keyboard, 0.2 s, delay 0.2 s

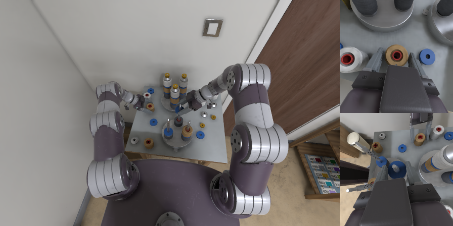R 58 636 439, -71 71 -6, -7 1 100, 51. L -139 805 565, 70 71 5, 6 1 -100, 71. Base. Camera 838, 0 84 54, 100 0 0

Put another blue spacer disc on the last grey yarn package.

R> d1 f31 x8
